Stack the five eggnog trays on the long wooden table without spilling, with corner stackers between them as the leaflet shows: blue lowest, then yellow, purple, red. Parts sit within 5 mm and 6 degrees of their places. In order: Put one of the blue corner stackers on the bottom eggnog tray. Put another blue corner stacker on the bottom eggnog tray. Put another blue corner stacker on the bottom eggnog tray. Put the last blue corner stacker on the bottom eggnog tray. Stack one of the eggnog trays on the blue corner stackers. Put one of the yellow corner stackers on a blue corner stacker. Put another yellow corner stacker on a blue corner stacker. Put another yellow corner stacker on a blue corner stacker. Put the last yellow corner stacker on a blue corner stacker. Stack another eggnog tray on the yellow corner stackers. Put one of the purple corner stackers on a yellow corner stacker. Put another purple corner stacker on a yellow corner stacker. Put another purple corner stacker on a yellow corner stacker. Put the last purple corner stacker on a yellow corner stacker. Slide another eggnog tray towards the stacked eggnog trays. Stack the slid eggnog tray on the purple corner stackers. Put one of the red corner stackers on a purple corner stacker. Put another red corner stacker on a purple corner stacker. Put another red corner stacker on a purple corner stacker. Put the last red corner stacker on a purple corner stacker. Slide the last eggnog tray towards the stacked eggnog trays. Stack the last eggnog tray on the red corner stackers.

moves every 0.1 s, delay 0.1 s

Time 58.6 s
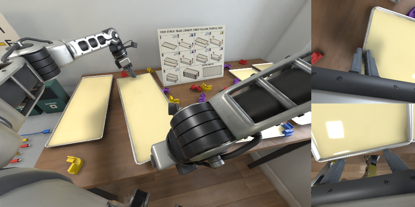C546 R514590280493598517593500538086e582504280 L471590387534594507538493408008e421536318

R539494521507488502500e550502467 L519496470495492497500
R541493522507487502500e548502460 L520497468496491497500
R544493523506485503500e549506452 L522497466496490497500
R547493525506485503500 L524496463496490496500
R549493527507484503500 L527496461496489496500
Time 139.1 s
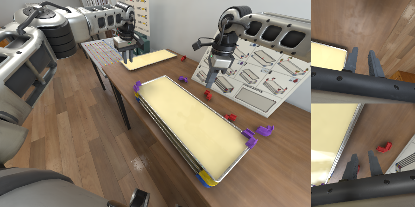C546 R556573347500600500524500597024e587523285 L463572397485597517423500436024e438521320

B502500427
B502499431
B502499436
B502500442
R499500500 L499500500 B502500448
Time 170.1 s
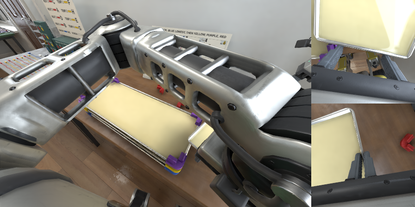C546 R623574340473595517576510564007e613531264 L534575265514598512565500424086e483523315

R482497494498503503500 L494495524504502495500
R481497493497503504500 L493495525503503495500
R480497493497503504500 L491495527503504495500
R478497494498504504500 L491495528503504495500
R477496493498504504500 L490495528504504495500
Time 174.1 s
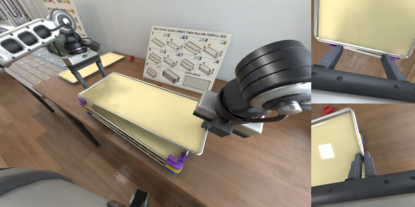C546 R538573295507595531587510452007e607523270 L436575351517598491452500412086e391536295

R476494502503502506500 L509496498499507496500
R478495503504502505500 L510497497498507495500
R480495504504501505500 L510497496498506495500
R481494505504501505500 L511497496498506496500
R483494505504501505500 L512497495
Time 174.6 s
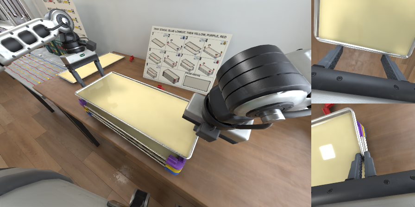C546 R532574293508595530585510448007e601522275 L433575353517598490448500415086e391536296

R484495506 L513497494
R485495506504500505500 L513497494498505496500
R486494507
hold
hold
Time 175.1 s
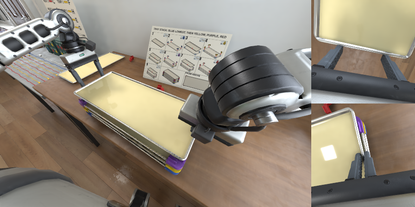C546 R530574292508595530584510446007e598522277 L432575354516598490447500415086e392536296

hold
R488495507
R488496507 L515498492498504495500
R488498507 L516499491
R488500507 L516501491
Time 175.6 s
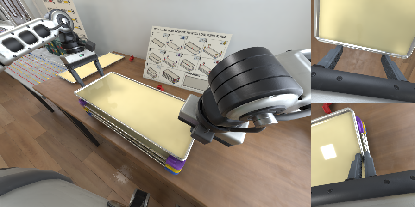C546 R530574292508595530584510446007e598522277 L432575354516598490447500415086e391536296

R488500508 L516503492
R488500508 L516503492
R488500508 L516502492
R488499508 L516502492
R488498508 L516502492
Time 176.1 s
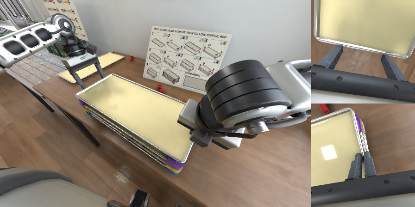C546 R530577292508595530584510446007e598524278 L432578354516598490447500415086e391536296

R488498508 L516501492
R488497508 L516500492
R488496508 L516499492497504496500
hold
hold
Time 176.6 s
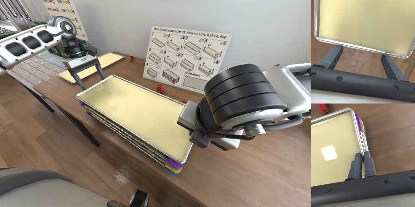C546 R530578292508595530584510446007e598524278 L432579354516598490447500416086e391537296

R490497507503500504500 L514499493498503496503
R491497506 L512499494
R493498505502500503500 L508499496499502497500
R496499503501500502500 L505500497499501499500
R498499502501500501500 L502500499500501499500
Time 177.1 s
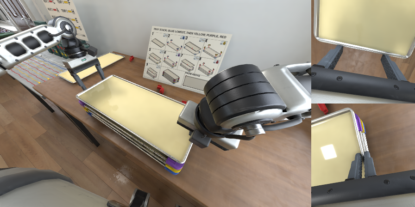C546 R530578292508595530584510446007e598524278 L432579354515598490447500415086e391537296

R499500501500500500514 L500500500500500499500
L499500501
R500500501
hold
hold
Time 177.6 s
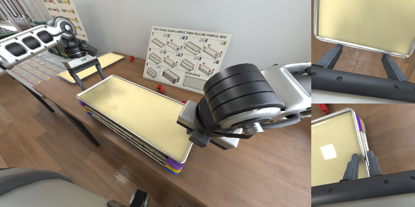C546 R530578292508595530584510446021e598525278 L431579354516598490447500415089e391537296

R500498499 L499498501
R499496499 L497496502
R499491498 L497491502
R499487496500500499500 L497487501
R499484495499500498500 L498483501
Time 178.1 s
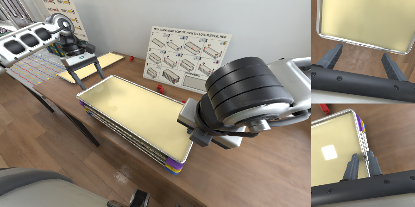C546 R530575291508595530584510446021e597523278 L430577355516598490447500415089e391536296

R500484495497501497500 L498483502
R501487497496502495500e492482501 L499487501
R501491499496502494500e489483502 L500491500
R500495500e493490501 L500495500
hold
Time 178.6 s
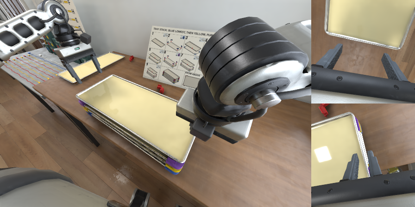C546 R530568290516596525583500444021e593515279 L430569355516598490447500415089e392535297

R501500500
hold
R501499500500500500506 L501499500500500500460
R504496502500499499500 L504496499500502500460
R510493505501498499496 L511493498500504501460
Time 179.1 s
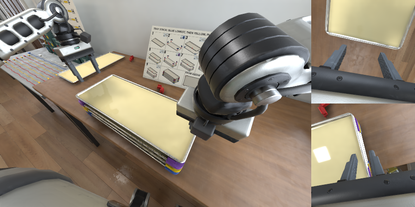C546 R530568290517596524583500444027e593514278 L430569355516598490446500416057e392535298

R524491511502494499500 L526490495501509501475e509495510
R539490518503490498500 L541489492501515501500
R550494523505487498500 L552492489501519502500
R555498526506485498500 L558497489502521502500
R557499527505484498500 L561499489502522501500
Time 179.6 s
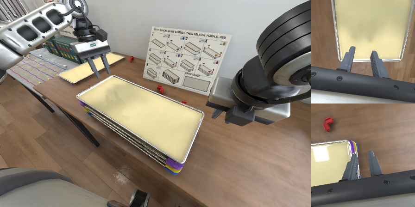C546 R549565299514593533591500459023e609517267 L450565351510599488427500432024e399534304

R557499527506484498500 L560500488502522501500e532487521
R557499527506484498500 L560501488503521501500e534480520
R557499527506484498500 L560499489503521501500e540484520
R556499527506484498500 L561500489502522501500e545490519
R556500527507485499500 L560501489502522500500e549494517
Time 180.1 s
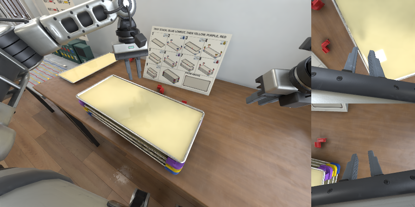C546 R581564314505589545599500488023e626526240 L484564345503599490405500468024e418527317

R556499527507485500500 L560500489503522500500
R554499526506484500500 L561500489503522500500
R549499525506486500500 L561500490503521499500
R542499521505488500500 L561500490503521499500
R528499514504492500500 L561500490503522499500
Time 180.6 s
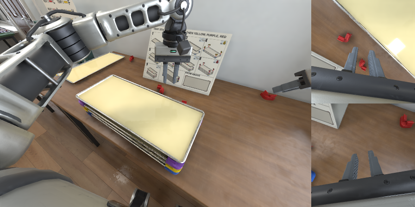C546 R612563329490583555599500517023e629532229 L521564339499600495401500513024e453524323

R514499508502496500500 L560500489503522499500
R504500503501498500500 L555500490503520499500
R500500501 L547500492502517499500
L531500495502511499500
L516500498501505499500
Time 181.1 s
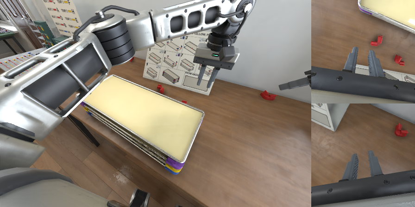C546 R616563331488582556598500521023e629532230 L547565334499600499411499545024e477523317

L505500500501502499500
hold
hold
hold
B500500505
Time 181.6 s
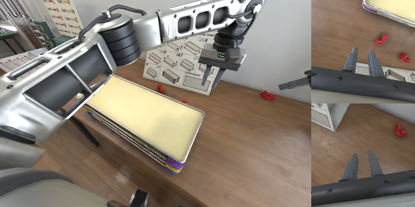C546 R616563331488582556598500521023e629532230 L549565334500600500412499547024e481522316

B500500519
B500500537
R498500501 L499500501 B500500548
L499500501 B500500549
B500500540
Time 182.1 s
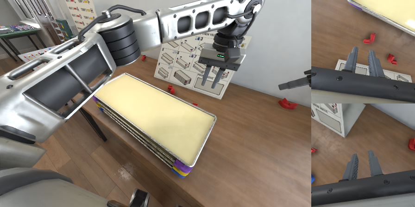C546 R615563331488582556598500521023e629532227 L549565334500600500412500547024e483522316

B500500522
hold
R502500499 L502500499
hold
hold
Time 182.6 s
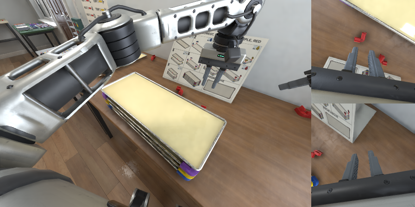C546 R616563331488582556598500521023e629532230 L550565334500600500412500547024e481522316

R500500500
hold
hold
R501500500 L500506500
R505500501500501500500 L500538501
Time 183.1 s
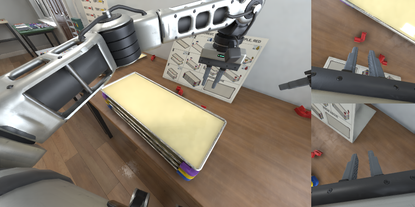C546 R616563331488582556598500521023e629532230 L550565334500600500412500547024e481522316

R511501501500503500500 L499567501
R527503504500507500500 L499556500
R544506505500512500500 L500527500
R556515506500515500500 L500508500
R562524507500517500500
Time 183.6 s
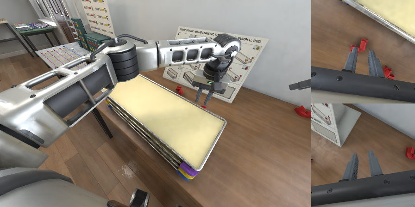C545 R634566333497582557600500504023e629533231 L549587334500600500412500547024e479534318

R565531508500518500500
R565533507500518499500
R559531506500516499500
R550527506501513499500
R533519504501509499500 L500500500
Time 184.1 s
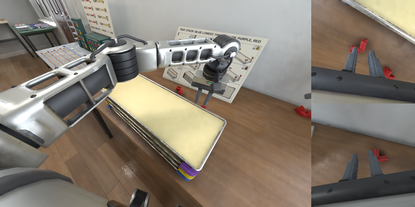C546 R664582336513582555597500477023e627538239 L549587334500600500412500547024e479534318

R517510502500505499500
R507503501
hold
R500500501500501500500
hold
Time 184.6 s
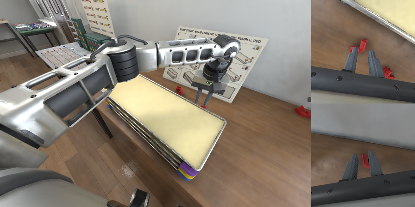C546 R672586337517582555595500470023e624540246 L549587334500600500412500547024e479534318

hold
R500502500 L500502500
R500506500 L501506500499500499500
R500513500 L501513500
R500520500 L500520500
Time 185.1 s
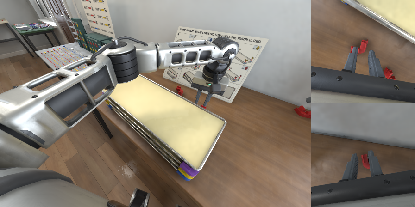C546 R672588337518582555595500469023e624540246 L549589334501600500412501547024e479535318

R500523500 L500523500
R500522500 L500521500
R500515500 L500515500
R500508500 L500508500
R500503500 L500503500
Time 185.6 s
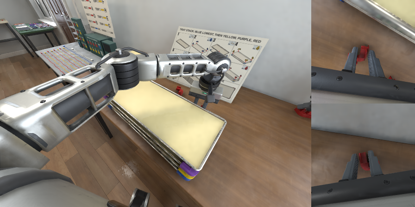C546 R672598337517582555595500470023e623545247 L549599334501600500412501547024e479540317

hold
hold
R500500500500500500476 L500500500500500500476
hold
hold
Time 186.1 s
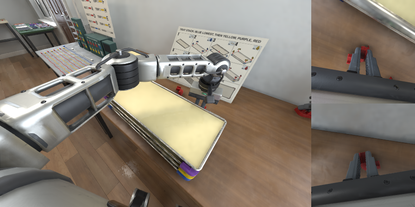C546 R672598337517582555595500470012e623545247 L549600334501600500412501547012e479541317

hold
hold
hold
R500494500 L500495500500500501500
R499486500 L500487500
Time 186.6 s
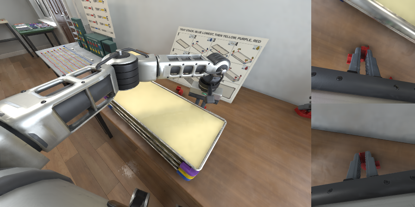C546 R672598337517582555595500469012e623545247 L549600334500600500412501547012e479541317

R498470499500499500500 L498471500501499500500
R494455498500496500500 L494456500501498500500
R481446496500488500500 L482448501500493500500
R467446493500480500500e509479480 L468447502499488500500
R454457489500472500500 L453457504499483500500
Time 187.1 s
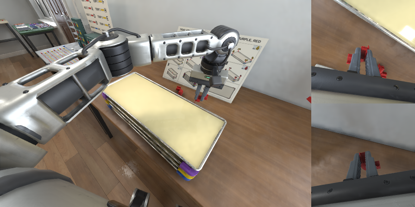C546 R666577336511582556598500482012e625538243 L544579335500600501408500540012e475531319

R444472486500465500500 L443470504499479500500
R441487485500463501500 L438485504499478501500
R440497484499463501500 L438495504499477501500
R440501483499462501500 L438500505500477501500
R440501483500462501500 L437501504500477500500
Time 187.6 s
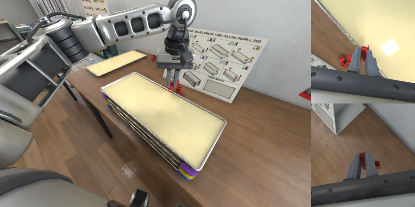C546 R635566328475582551589499545012e628534232 L513567337500600500400500502012e446526323

R441501482500462501500 L437501504499477500500
R441501481499462501500 L438501504499477501500
R442501481500463501500 L438502504499477501500
R442501480500463501500e498498513 L438502504500477500500
R443501480500463500500e495499518 L438501504500477500500
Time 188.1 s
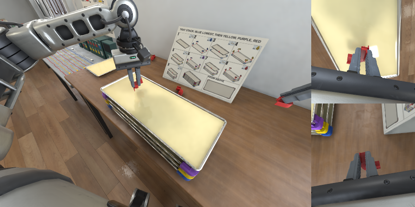C546 R601566316446582519533499595012e628535235 L475567339501600500411501455012e409529312

R444500480500463500500e494502522 L439500504500477501500
R445501480499463501500e491503527 L445500503499480501500
R447500480499463501500e489502530 L454501503499483500500
R448500480500463500500e487500531 L469502502500488500500
R449500481500464500500 L483503501500494501500
